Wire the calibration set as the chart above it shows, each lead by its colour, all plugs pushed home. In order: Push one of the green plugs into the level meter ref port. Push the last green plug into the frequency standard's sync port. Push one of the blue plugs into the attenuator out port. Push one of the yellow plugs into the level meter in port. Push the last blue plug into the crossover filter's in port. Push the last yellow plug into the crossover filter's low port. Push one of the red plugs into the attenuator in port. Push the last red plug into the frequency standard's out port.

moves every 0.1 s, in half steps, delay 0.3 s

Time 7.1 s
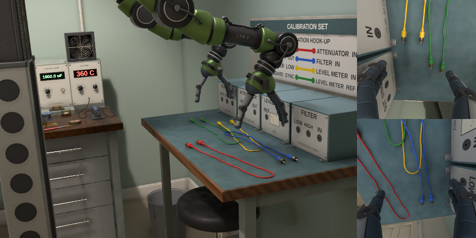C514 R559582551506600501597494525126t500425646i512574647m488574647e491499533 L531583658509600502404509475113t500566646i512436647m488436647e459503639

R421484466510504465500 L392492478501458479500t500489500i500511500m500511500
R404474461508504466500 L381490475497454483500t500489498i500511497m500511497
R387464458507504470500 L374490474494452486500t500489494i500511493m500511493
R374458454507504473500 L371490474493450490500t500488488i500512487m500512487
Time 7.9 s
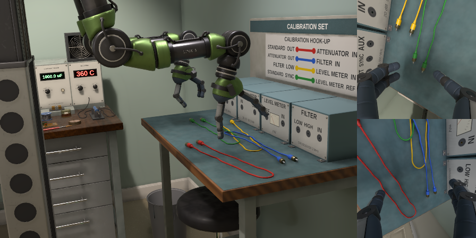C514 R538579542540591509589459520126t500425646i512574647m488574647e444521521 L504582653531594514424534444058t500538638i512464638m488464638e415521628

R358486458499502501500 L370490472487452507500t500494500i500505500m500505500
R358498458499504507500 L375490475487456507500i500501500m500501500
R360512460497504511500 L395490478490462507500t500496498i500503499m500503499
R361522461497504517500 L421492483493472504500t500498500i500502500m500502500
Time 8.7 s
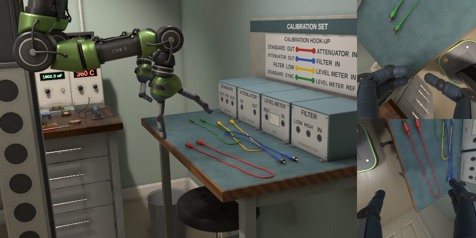C514 R496575530541591508589458517126t500425646i512574647m488574647e402516513 L468579647520597516457524413026t500522629i512479630m488479630e386519616

R390538475494502523500
R414530479496502518500 Li500500499m500500499
R443518486
hold
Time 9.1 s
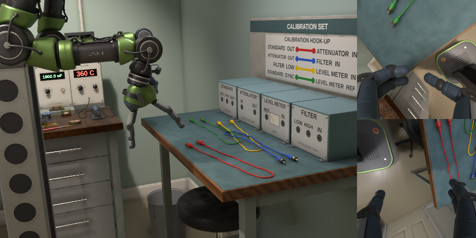C514 R475582526529596505594471516126t500425646i512574647m488574647e391511511 L466579646519597516459523412026t500522629i512479631m488479631e385519616

hold
R496502499
hold
hold
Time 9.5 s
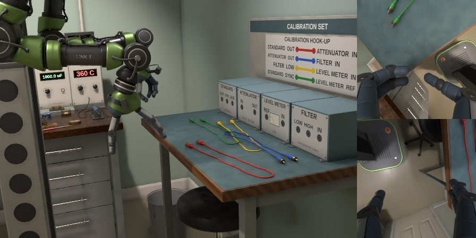C514 R466585524523597504596477516126t500425646i512574647m488574647e387510510 L466579646519597516459523412026t500522629i512479630m488479630e385519616

B500499499
B500491494
B500476483
R501500496501500501500 L500498494 B500461472
B499451466
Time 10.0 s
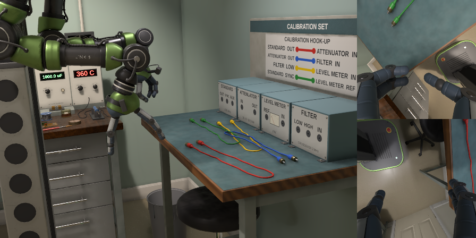C514 R466585523523597503596477515126t500425646i512574647m488574647e387510509 L467579645519597515458522412026t500522629i512479630m488479630e386519615

B499450465
B499456469
B500469478
B500486489
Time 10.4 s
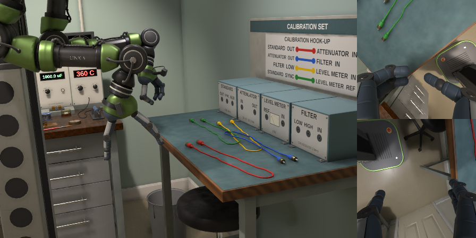C514 R466585499522597502597478507126t500425646i512574647m488574647e386510494 L478579620521597514451523416026t500522629i512479630m488479630e394519599

B502497490
B505499479
B509494463
B512489449
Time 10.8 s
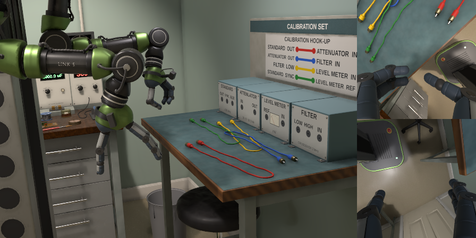C514 R465586487522597502597478502126t500425646i512574647m488574647e385510485 L482579608521597514447523418026t500522629i512479630m488479630e398519590

B515486438
B517483429
B517483425
B517483424
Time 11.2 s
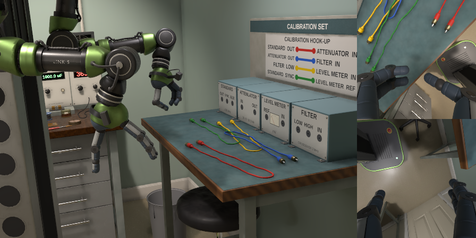C514 R462585481523597498597477492126t500425646i512574647m488574647e383510487 L493579599523597510438522425026t500522629i512479630m488479630e410519588

B516485428
B515486434
B512489445
B510491457
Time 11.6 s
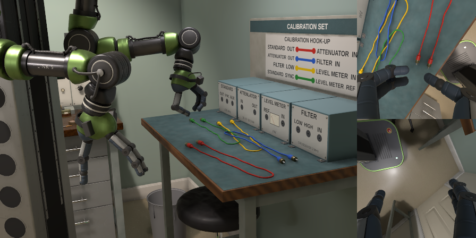C514 R456585462521597494593478471126t500425646i512574647m488574647e379510486 L512579570524597506423523440026t500522629i512479630m488479630e427519579

B507494472
hold
hold
hold
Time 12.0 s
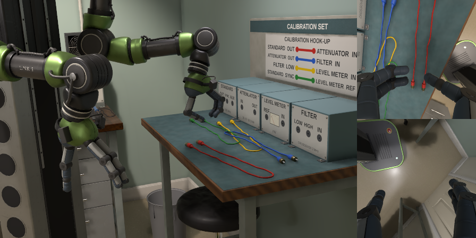C514 R449585451520597491588478457126t500425646i512574647m488574647e377510486 L520579550525597502415523452026t500522629i512479630m488479630e437519572

hold
hold
hold
hold
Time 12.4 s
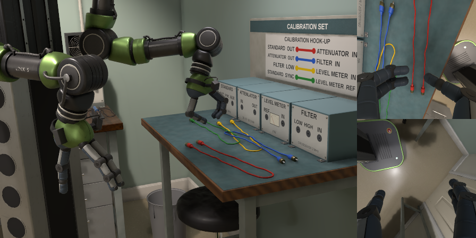C514 R449585451520597490587477457126t500425646i512574647m488574647e377510486 L520579550525597501415523452026t500522629i512479630m488479630e437519572

L499500524500500497500
L496502555500498494500
L493504595501498490500
L492506622506496486500
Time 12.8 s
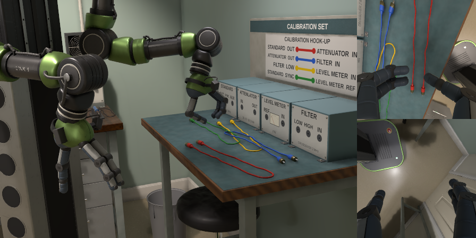C514 R449585450520597490587478457126t500425646i512574647m488574647e377510486 L521579549525597502415523453026t500522629i512479630m488479630e437519572

L492506639510498484500
L492506647514500486500
L492506650518502490500
L494506651520504494500
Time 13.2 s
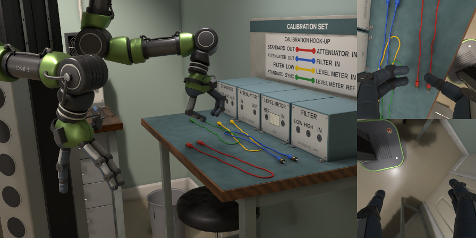C514 R449585451520597490587478457126t500425646i512574647m488574647e377510486 L521580563530595502417527452026t500522629i512479630m488479630e432518567

L494506651521506498500
L495506653520508503500
L495506653520508508500
L496504654517508511500
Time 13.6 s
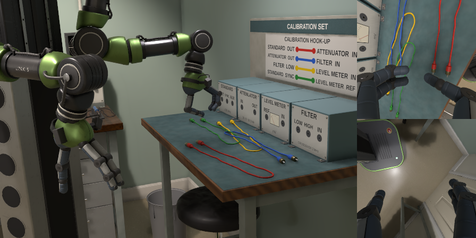C514 R449585450520597490587478457126t500425646i512574647m488574647e377510486 L520581585536593509418536455026t500522629i512479630m488479630e435518559

L495504653516508515500
L495504653514508517500
L495508653510508518500
L495512650507506521500
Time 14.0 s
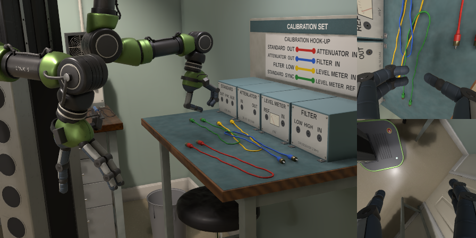C514 R449585451520597490587478457126t500425646i512574647m488574647e377510486 L520582608533593516415537462026t500522629i512479630m488479630e446520560

L498522644502504524500
L499534634496500527500
L499546620490496530500
L500552605486494531500
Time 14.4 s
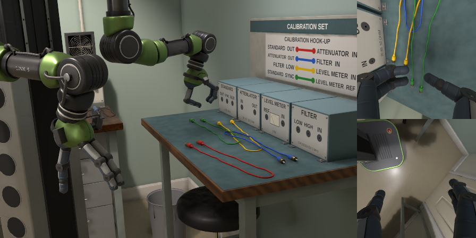C514 R449585451520597490587478457126t500425646i512574647m488574647e377510486 L520584631526595519411531467026t500522629i512479630m488479630e460521570

L500548582483494528500
L499536561485494524500
L497522534489496517500
hold
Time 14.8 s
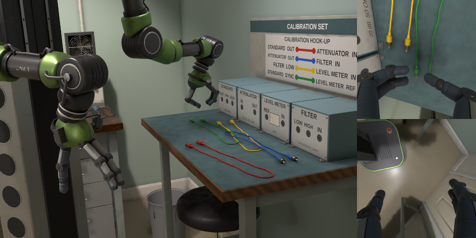C514 R449585451520597490587478457126t500425646i512574647m488574647e377510486 L520591649511598514408515465026t500522629i512479630m488479630e475518587

hold
L497498500
hold
L500498500
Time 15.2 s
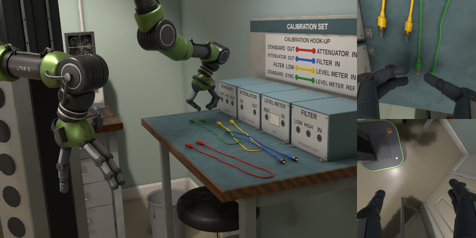C514 R449585451520597490587478457126t500425646i512574647m488574647e377510486 L520595655501600508407504463026t500522629i512479630m488479630e481515594

L500502500500498500500
L500522500497496503500
L497544500494494506500
L497560500494494506500
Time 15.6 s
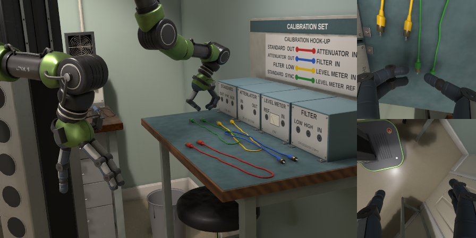C514 R449585451520597490587478457126t500425646i512574647m488574647e377510486 L520595655501600509407504462026t500522629i512479630m488479630e482515595

L497562500
L499556499
L499544499
L499528499
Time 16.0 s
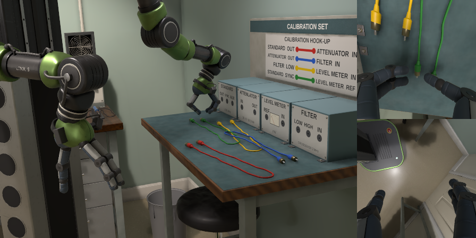C514 R449585451520597490587478457126t500425646i512574647m488574647e377510486 L520602656498600506409500460026t500522629i512479630m488479630e486512600

hold
Lt500497501i500504500m500504500
Li500504501
Lt500497502i500504501m500504501
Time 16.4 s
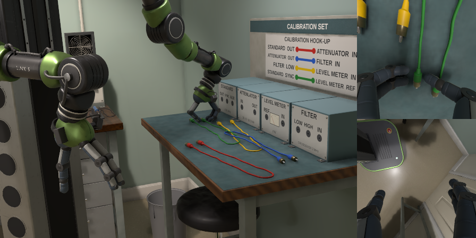C514 R449585451520597490587478457126t500425646i512574647m488574647e377510486 L520607656497600506409500459026t500522628i512478630m488479630e488510603

Lt500497502i500504501m500504501
Li500504500m500505500
Lt500496501i500505500m500505500
Li500505500m500505500
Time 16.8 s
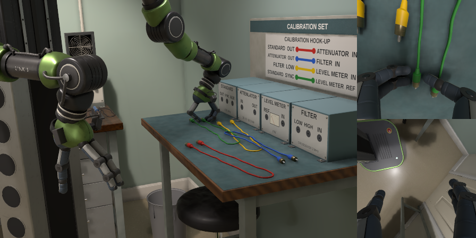C514 R448585450520597490587477457126t500425646i512574647m488574647e377510486 L520607655497600505409500459020t500520628i512482630m488483631e488510603

Lt500496501i500505500m500505500
Li500505500m500505500
Lt500501501i500505500m500506499
Lt500502501i500505500m500500499
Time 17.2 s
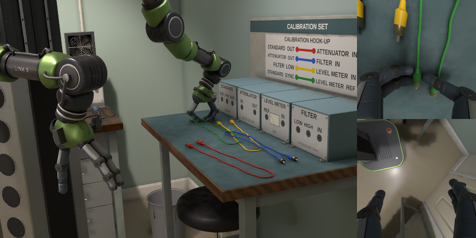C514 R448585450520597490587477457126t500425646i512574647m488574647e377510486 L519607655497600505409499459013t500518628i512487630m488488631e488510603

Lt500501501i500499500m500501499
Lt500493497i500503498m500504497
Lt500486494i500506496m500510495
Lt500483491i500510494m500512493
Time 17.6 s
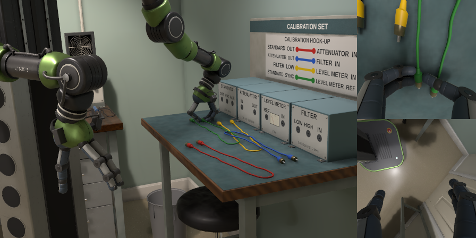C514 R449585450520597490587478457126t500425646i512574647m488574647e377510486 L520607655497600506409500459011t500519628i512492630m488491631e488510603

Lt500486492m500512493
L499506499500500500500i500510495
hold
hold
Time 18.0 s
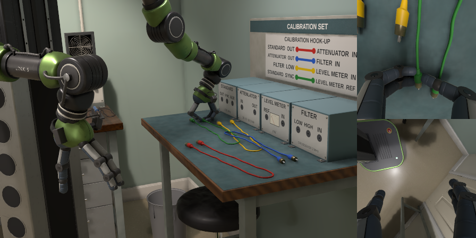C514 R449585451520597490587478457126t500425646i512574647m488574647e377510486 L520608655497600506409500459006t500515626i512492628m488492630e488510603

hold
L499486499500510500500
L500468497500520500500
L506446489500530500500
L510430479500538500500
L514424463500546500500
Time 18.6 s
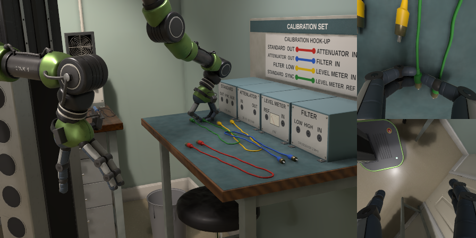C514 R449585451520597490587478457126t500425646i512574647m488574647e377510486 L520607655498600505407500462006t500515626i512492629m488492630e487511602

L518424453500550500500
L524430445500554500500
L529436442500554500500
L532450436500554500500
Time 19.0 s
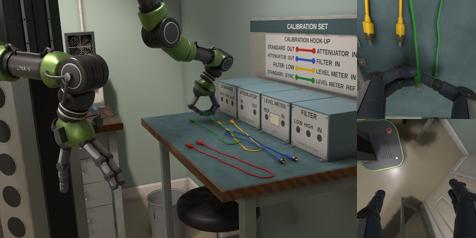C514 R449585451520597490587478457126t500425646i512574647m488574647e377510486 L522598653499600506402500480006t500515626i512492629m488492630e482515592

L535462431499554501500
L538478422499554501500
L541486419497554500500
L541494416499554499500
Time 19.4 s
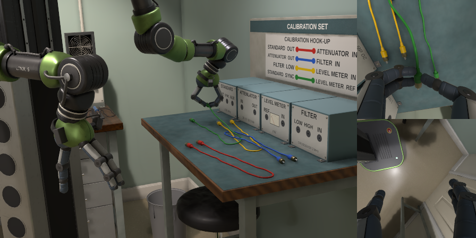C514 R449585451520597490587478457126t500425646i512574647m488574647e377510486 L526588644501600506400500508006t500515626i512492629m488492630e477518584

L542498415499554499500
L542498415500554500500
L543500416500554500500
L545498415500554500500
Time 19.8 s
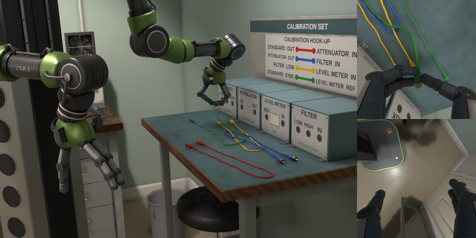C514 R449585451520597490587478457126t500425646i512574647m488574647e377510486 L532586632502600505407500536006t500515626i512492629m488492630e474520577

L545500415499556499500
L543500414499556499500
L543498416497554500500
L543500419499554501500
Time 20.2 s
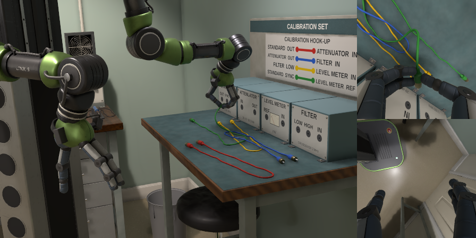C514 R449585451520597490587478457126t500425646i512574647m488574647e377510486 L539586619502600504421499561006t500515626i512492629m488492630e471520573

L545504423499552501500
L546510436500550500500
L549518450499546499500
L549524467499542499500
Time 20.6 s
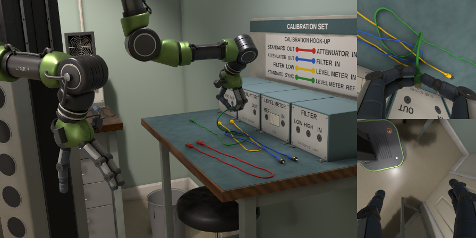C514 R449585451520597490587478457126t500425646i512574647m488574647e377510486 L545586606503600503441500581006t500515626i512492629m488492630e471521571

L549530479499540499500
L548532486499536499500
L542530491500530500500
L530520496500520500500
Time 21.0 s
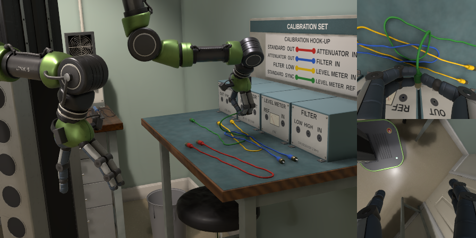C514 R449585451520597490587478457126t500425646i512574647m488574647e377510486 L553589598503600502463500593006t500515626i512492629m488492630e473520570

L517510497500512500500
hold
hold
hold
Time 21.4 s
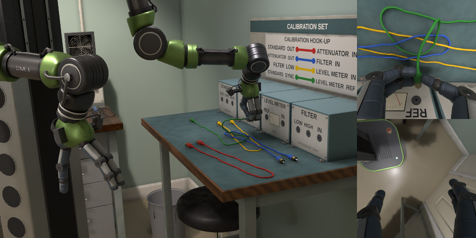C514 R449585451520597490587478457126t500425646i512574647m488574647e377510486 L559594597503600501478500598006t500515626i512492629m488492630e477520570

hold
hold
L497498500
L496498501
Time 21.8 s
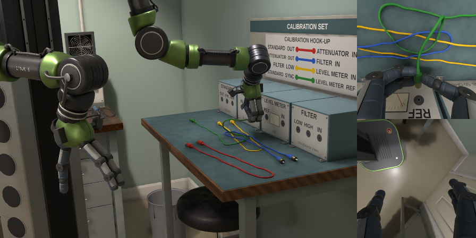C514 R449585451520597490587478457126t500425646i512574647m488574647e377510486 L560594596503600501479500598006t500515626i512492629m488492630e478520570

hold
hold
hold
hold
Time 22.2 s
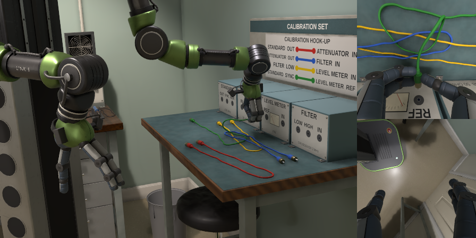C514 R449585451520597490587478457126t500425646i512574647m488574647e377510486 L559594597503600501479500598006t500515626i512492629m488492630e477520570

L510498504500500497500
L521498507
L531498511501498496500
L533498513501498496500
L530498513
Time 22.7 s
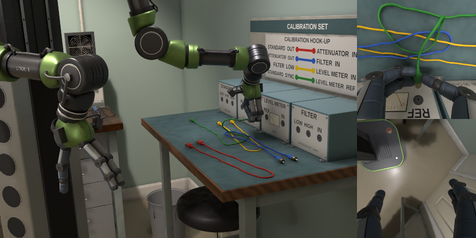C514 R449585451520597490587478457126t500425646i512574647m488574647e377510486 L561594597504600501479500598006t500515626i512492629m488492630e478519570

L527498510
L527498510
L527498510
L528498511
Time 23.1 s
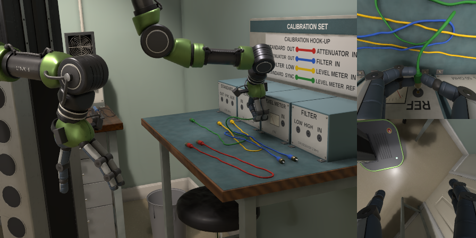C514 R449585451520597490587478457126t500425646i512574647m488574647e377510486 L566594599506600501478500598006t500515626i512492629m488492630e483518571

L533496513
hold
hold
L508496503
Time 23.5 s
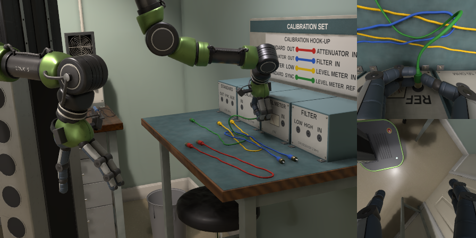C514 R448585450520597490587477457126t500425646i512574647m488574647e377510486 L569594600505600501478500598006t500515626i512492629m488491630e487517572

L497496500
L496496499
hold
hold
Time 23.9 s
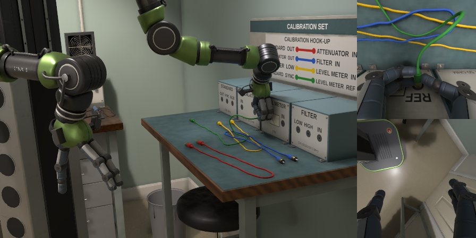C514 R448585450520597490587477457126t500425646i512574647m488574647e377510486 L569594600506600501478500598006t500515626i512492629m488491630e487517572

hold
hold
Lt500489494i500508495m500510494
Lt500495498i500501498m500502497
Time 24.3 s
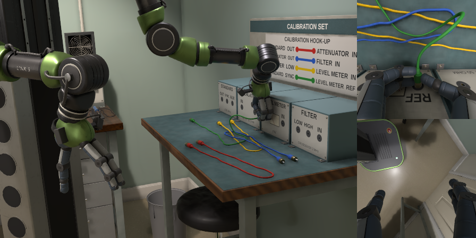C514 R449585451520597490587478457126t500425646i512574647m488574647e377510486 L569594600506600501478500598006t500515626i512492629m488491630e486517572

Lt500503502i500492501m500493500
Lt500505503i500489501m500490500
Lt500506503i500489501m500489500
Li500493501m500493501
Lt500502501i500497501m500497501
